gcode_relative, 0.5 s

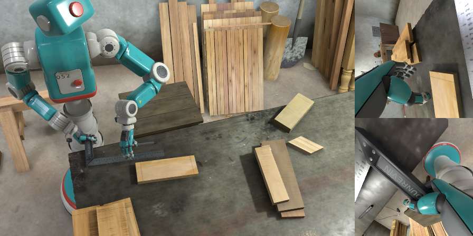R 170 39 5, 31 93 -21, -7 -20 -98, 1, tips 10 24 83, 14 36 83, 3 34 83, -8 33 80, -18 34 72. L 332 161 117, 25 38 -89, -73 68 9, 44, tips 10 -4 82, 14 -58 83, 3 -59 83, -8 -60 80, -18 -61 71. Camera 1060 39 1213, -59 23 -78, 30 95 5

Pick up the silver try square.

T1 G91 G1 X0.9 Y0.7 Z6.5 A0.0 B0.0 C0.0 S0.0
T1 M100 (thumb) 7.3 34.2 -31.3
T1 M100 (index) -2.9 -30.2 -20.8
T1 M100 (middle) 1.0 -8.1 -7.3
T1 M100 (ring) 2.6 -10.4 -3.7
T1 M100 (little) -0.2 -3.2 0.1
T2 G91 G1 X-1.2 Y-5.0 Z0.2 A-0.4 B0.7 C-2.5 S46.7
T2 M100 (little) -0.2 1.7 1.0
